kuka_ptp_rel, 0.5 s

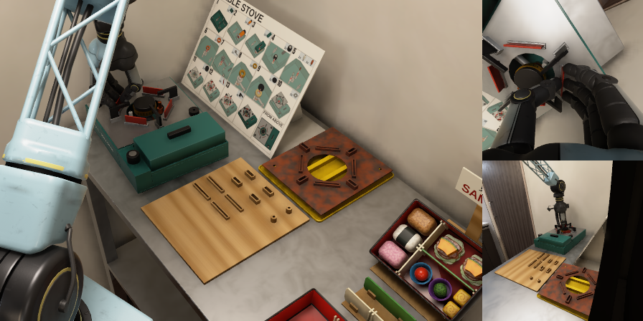R joints -18 52 28 85 -29 46 -57, 691 461 107, 3 5 -100, -38 92 4, 0, tips 0 -12 176, 30 10 178, 0 10 178, -30 9 178. Torso joints 588. Camera -116 -457 969, 61 41 -68, 56 -83 1

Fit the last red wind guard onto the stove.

PTP_REL {A1 0.10, A2 0.78, A3 0.28, A4 -1.22, A5 0.61, A6 1.58, A7 -0.73}
GRIP(0.2)
